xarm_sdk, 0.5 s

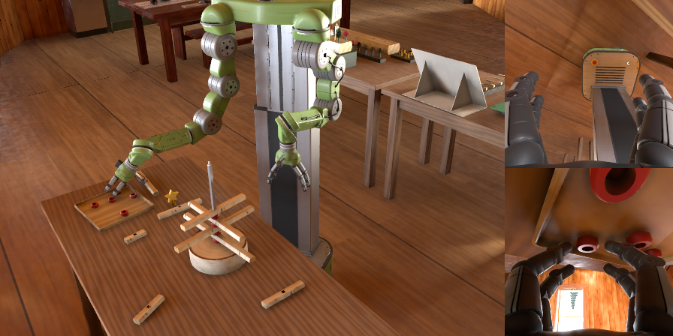R 479 -527 31, 16 -62 -77, 97 25 0, 41, tips 18 -29 146, 18 29 146, -18 29 147, -18 -29 146. L 252 172 90, 0 0 -100, 0 -100 0, 126, tips 18 74 147, 18 -74 147, -18 -74 147, -18 74 147. Base. Camera 1846 910 1131, -76 -43 -48, -46 89 -6
right.set_servo_cartesian([479.5, -527.1, 30.9, 179.7, 40.0, 104.2])
right.set_gripper_position(279)
right.move_thumb(18.5, -28.8, 146.4)
right.move_index(18.4, 28.5, 146.3)
right.move_middle(-18.4, 28.7, 146.6)
right.move_ring(-18.4, -29.0, 146.4)
left.set_servo_cartesian([251.7, 172.1, 90.2, -180.0, 0.1, 0.0])
left.set_gripper_position(850)
left.move_thumb(18.4, 74.0, 146.6)
left.move_index(18.4, -74.1, 146.5)
left.move_middle(-18.4, -74.1, 146.5)
left.move_ring(-18.4, 74.1, 146.5)
base.move(0.0, 0.0, 0.0)

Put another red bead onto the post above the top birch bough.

right.set_servo_cartesian([478.9, -526.8, 29.9, 179.7, 39.9, 104.2])
right.set_gripper_position(200)
right.move_thumb(18.4, -21.3, 146.4)
right.move_index(18.4, 22.8, 146.3)
right.move_middle(-18.4, 20.6, 146.6)
right.move_ring(-18.4, -20.8, 146.4)
left.set_servo_cartesian([251.8, 172.0, 90.2, -180.0, 0.1, 0.0])
